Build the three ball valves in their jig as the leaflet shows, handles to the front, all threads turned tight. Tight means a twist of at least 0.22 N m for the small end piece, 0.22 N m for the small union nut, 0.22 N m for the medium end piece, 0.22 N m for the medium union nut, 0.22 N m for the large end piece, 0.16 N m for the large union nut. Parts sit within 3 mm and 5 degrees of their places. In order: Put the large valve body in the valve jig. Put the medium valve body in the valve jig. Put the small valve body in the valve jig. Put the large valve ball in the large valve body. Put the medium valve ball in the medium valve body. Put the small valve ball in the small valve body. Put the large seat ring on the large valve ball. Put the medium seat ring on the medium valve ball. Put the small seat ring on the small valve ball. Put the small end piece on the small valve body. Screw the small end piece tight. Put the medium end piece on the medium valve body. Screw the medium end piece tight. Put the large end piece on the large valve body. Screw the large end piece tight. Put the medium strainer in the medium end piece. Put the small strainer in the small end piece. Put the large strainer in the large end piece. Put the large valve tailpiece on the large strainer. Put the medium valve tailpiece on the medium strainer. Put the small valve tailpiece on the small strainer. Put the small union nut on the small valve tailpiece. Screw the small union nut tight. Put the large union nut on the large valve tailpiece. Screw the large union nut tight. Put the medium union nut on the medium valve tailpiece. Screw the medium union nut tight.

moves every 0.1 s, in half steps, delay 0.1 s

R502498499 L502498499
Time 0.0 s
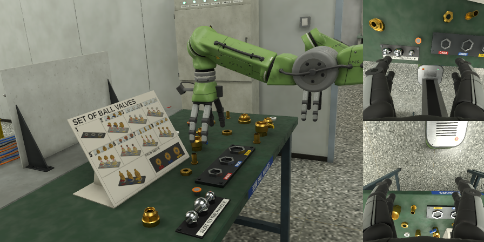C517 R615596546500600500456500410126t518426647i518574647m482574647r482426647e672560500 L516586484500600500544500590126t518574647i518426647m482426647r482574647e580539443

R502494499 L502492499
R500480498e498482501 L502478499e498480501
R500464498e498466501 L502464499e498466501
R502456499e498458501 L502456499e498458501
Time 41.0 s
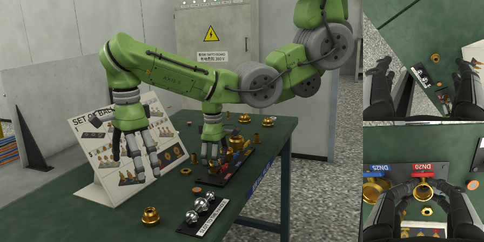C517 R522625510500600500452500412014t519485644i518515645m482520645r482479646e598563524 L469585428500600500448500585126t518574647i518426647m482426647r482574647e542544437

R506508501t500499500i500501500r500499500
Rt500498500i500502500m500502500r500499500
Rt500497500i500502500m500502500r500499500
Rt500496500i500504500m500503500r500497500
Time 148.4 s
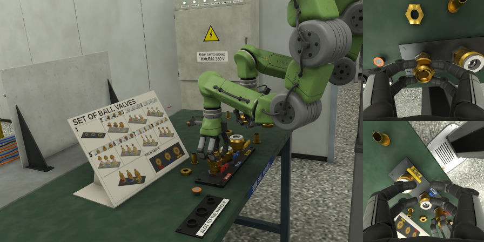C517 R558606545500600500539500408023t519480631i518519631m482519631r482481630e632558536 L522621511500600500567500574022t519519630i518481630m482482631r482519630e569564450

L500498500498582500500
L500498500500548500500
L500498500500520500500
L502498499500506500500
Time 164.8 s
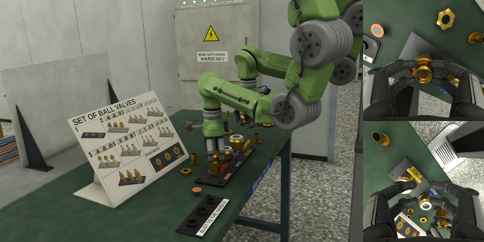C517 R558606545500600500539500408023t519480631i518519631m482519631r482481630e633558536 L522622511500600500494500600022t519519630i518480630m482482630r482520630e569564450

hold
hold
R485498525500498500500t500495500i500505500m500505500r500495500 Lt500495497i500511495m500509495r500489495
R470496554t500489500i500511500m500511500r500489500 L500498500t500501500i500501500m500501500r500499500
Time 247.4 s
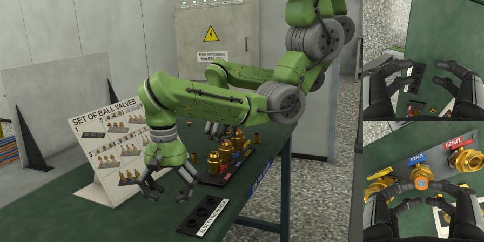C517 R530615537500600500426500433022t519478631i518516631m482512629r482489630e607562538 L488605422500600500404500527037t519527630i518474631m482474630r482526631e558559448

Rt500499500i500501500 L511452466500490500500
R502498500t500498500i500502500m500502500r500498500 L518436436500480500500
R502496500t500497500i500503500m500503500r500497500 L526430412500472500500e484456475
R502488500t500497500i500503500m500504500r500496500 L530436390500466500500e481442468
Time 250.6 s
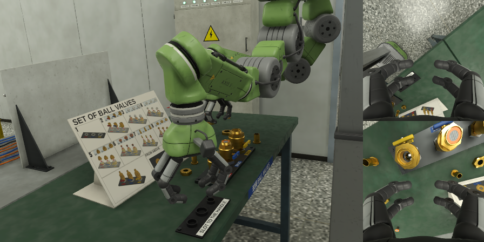C517 R529605567500600500425500434041t519471631i518528631m482528631r482472631e605559565 L501585392500600500406500467037t519527630i518474631m482474630r482526631e545542448

B532450501
B528456501
B522464501
B516474500
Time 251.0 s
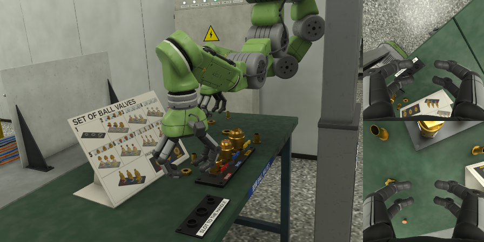C517 R527605591500600500425500434041t519471631i518528631m482528631r482472631e602559590 L500585415500600500406500467037t519527630i518474631m482474630r482526631e543542473

B510484500
hold
hold
hold
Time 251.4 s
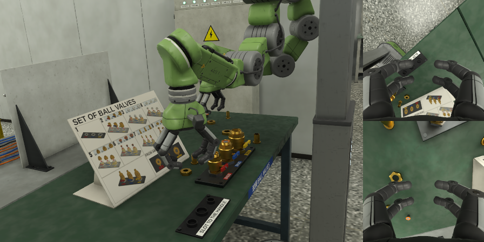C517 R527605598500600499425499434041t519471631i518528631m482528631r482472631e602559599 L500585423500600500406500467037t519527630i518474631m482474630r482526631e543542482

hold
hold
hold
hold
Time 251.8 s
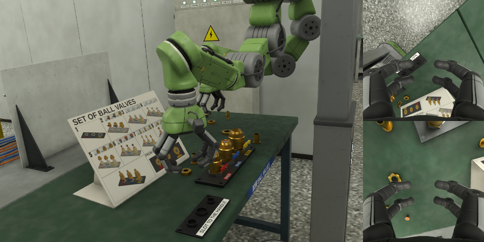C517 R526604596500600500425500433041t519471631i518528631m482528631r482472631e602559599 L499586421500600501406500467037t519527630i518474631m482474630r482526631e543542482

hold
hold
hold
R489490526500496500500t500499500i500501500m500501500r500498500
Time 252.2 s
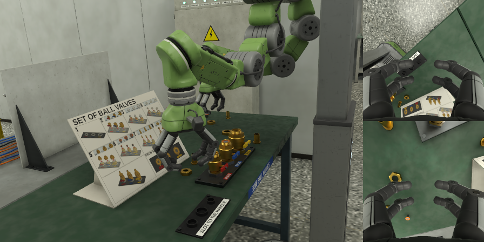C517 R526605597500600500425500434041t519471631i518528631m482528631r482472631e602559599 L499585422500600500406500467037t519527630i518474631m482474630r482526631e543542482

R477488560500492500500
R462492595500486500500r500499500
R450498617500480500500
R443504628500476500500
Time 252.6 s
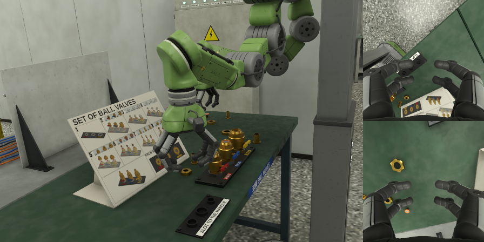C517 R520603611500600500431500428043t519471631i518529631m482529631r482471631e596558601 L500586421500600500406500467037t519527630i518474631m482474630r482526631e543542482

R442512632502474500500
R443522630501472502500
R445534627501472502500
R449548621501474502500
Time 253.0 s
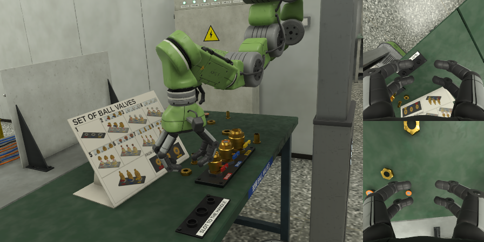C517 R508607639501600499446499416043t519471631i518529631m482529631r482471631e581554610 L499586421500600500406500467037t519527630i518474631m482474630r482526631e543542482

R454560610501476502500
R465560582501482502500
R479550552503490503500
R490528524503496503500
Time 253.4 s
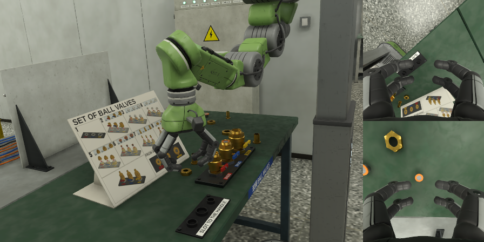C517 R499619659501600498459499409043t519470631i518529631m482529631r482471631e567548623 L499585422500600500406500467037t519527630i518474631m482474630r482526631e543542482

hold
R502500499
hold
R502502500t500503500i500497500m500497500r500503500
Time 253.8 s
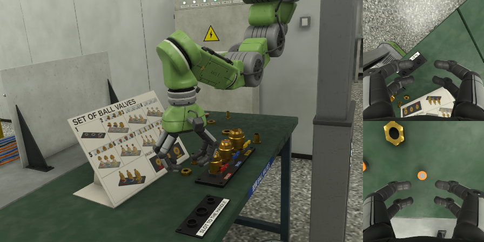C517 R498621661500600500460500408043t519470631i518529631m482529631r482471631e565547625 L500586421500600500406500467037t519527630i518474631m482474630r482526631e543542482

R501516502i500496499m500497499r500503499
R503534505500498502500i500498500m500498500r500502500
R503546503i500497499m500498499r500502499
R504550501t500502499i500496499m500496499r500504499
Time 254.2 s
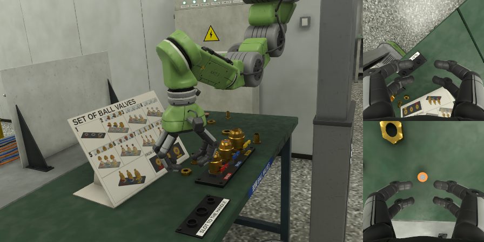C517 R498626662500600500461500408037t519473631i518527631m482527630r482473630e565548625 L499586421500600500406500467037t519527630i518474631m482474630r482526631e543542482

R504542501t500499500i500499500m500499500r500501500
R504530501t500500501i500501501m500501501r500499501
R502514500t500499501i500502501m500502501r500498501
hold
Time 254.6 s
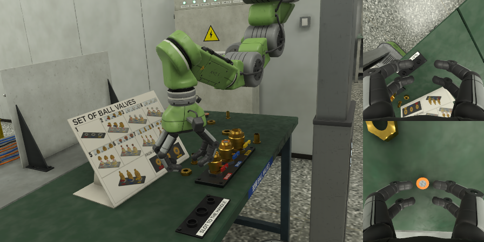C517 R498634662500600500461499408036t519473631i518525631m482525630r482474630e563547626 L499586421500600500406500467037t519527630i518474631m482474630r482526631e543542482

hold
R504500501500498500500t500504500i500497500m500497500r500503500
Rt500509500i500491500m500491500r500508500
R502498500t500504500i500497500m500496500r500504500
R502498500t500502498i500496498m500497498r500504498
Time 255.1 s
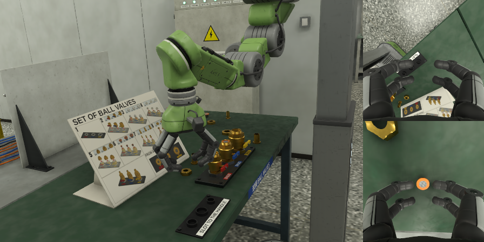C517 R498635662500600500461500408030t519477631i518523631m482523631r482476631e563547626 L499586421500600500406500467037t519527630i518474631m482474630r482526631e543542482

Rt500498500i500498500m500498500r500502500
Rt500502500i500495500m500495500r500505500
Rt500503501m500496501r500504501
Rt500505500i500495500m500495500r500504500
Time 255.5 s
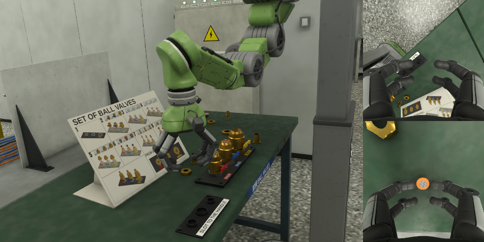C517 R498635662500600500461500408024t519479631i518519630m482519630r482481630e563547626 L499586421500600500406500467037t519527630i518474631m482474630r482526631e543542482

R502498500t500504500i500497500m500497500r500503500
R502496500t500500499i500498499m500498499r500502499
R504496501t500501498i500496497m500497498r500503498
R504494501
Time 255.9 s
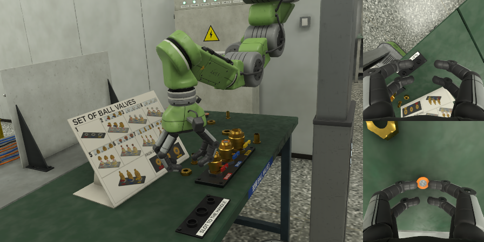C517 R498634662500600500461500408018t519482631i518516631m482515630r482485630e563547626 L499586421500600500406500467037t519527630i518474631m482474630r482526631e543542482

R502488500502502500500t500503499i500495498m500497499r500504499
R502478499
R503456486500500500500r500502500
R508434469
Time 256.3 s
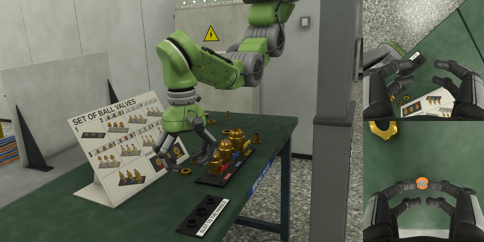C517 R498632662499600501461500408018t519481631i518516630m482512629r482488629e564548625 L499586421500600500406500467037t519527630i518474631m482474630r482526631e543542482

R511420439
R515418409
R516426387
R519440375
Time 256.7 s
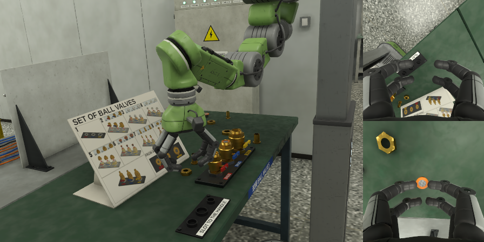C517 R500617650499600501461500408018t519481631i518515630m482511629r482489629e571552617 L499585421500600500406500467037t519527630i518474631m482474630r482526631e543542482

R520454371
R519464367
R520470365
R522476363
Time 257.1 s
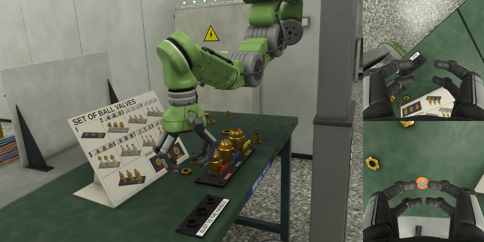C517 R503606623499600501461501408018t519481631i518515630m482511629r482489629e579554606 L499586421500600500406500467037t519527630i518474631m482474630r482526631e543542482

R522482363
R520486363
R521488361
R521492361
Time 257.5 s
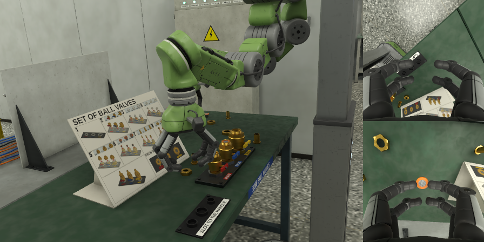C517 R507602594499600501461501408018t519481631i518515630m482511629r482489629e583555598 L499585421500600500406500467037t519527630i518474631m482474630r482526631e543542482

R521496361
R521500361
R523504361
R523508361
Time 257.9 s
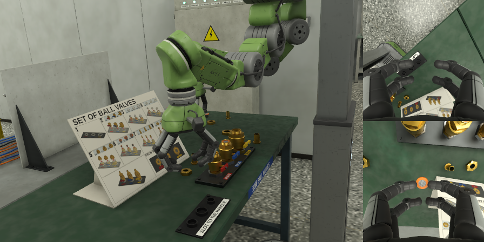C517 R510601564500600501461501408018t519481631i518515630m482511629r482489629e582555589 L499586421500600500406500467037t519527630i518474631m482474630r482526631e543542482

R523512361
R523516361
R522520365
R519524375
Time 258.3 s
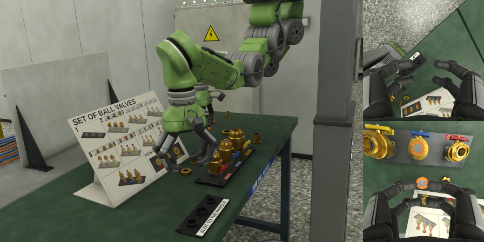C517 R514604535500600501461501408018t519481631i518515630m482511629r482489629e578554577 L499586421500600500406500467037t519527630i518474631m482474630r482526631e543542482

R515524399
R512522429
R509512463
R505504489
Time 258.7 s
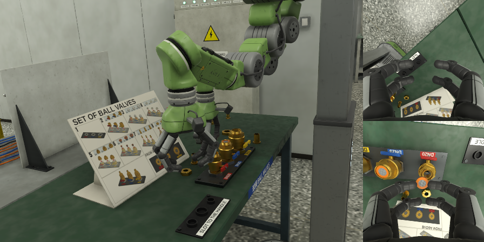C517 R517609514500600501461501408018t519481631i518515630m482511629r482489629e574550566 L499586421500600500406500467037t519527630i518474631m482474630r482526631e543542482

hold
hold
hold
hold
